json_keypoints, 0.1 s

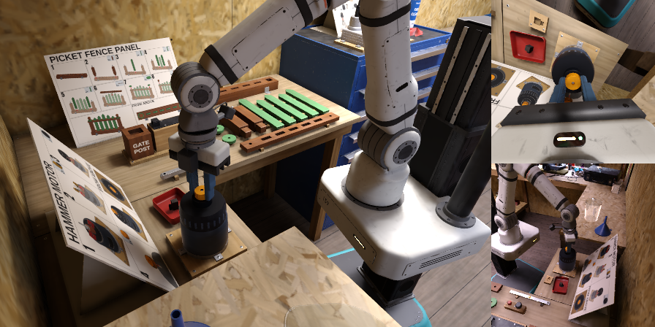R 532 13 167, 1 0 -100, -64 77 0, 28. Camera 636 533 614, -29 -76 -58, -94 34 2
{"arm": {"points": [531.2, 12.7, 287.4, 547.3, -5.4, 167.5, 516.5, 31.3, 167.4]}}

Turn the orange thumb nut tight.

{"arm": {"points": [531.3, 12.0, 287.3, 538.3, 4.6, 167.3, 525.6, 19.9, 167.3]}}
